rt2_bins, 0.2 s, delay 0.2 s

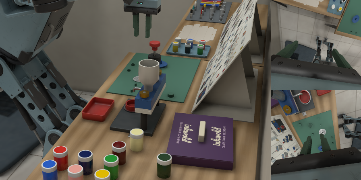R 503 -288 211, 1 0 -100, -100 8 -1, 28. L 353 238 357, 0 0 -100, 0 -100 0, 110. Camera 849 -1649 703, -23 86 -45, 96 26 1

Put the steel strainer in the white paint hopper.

0 121 148 99 128 128 128 191 128 128 128 128 128 128 0
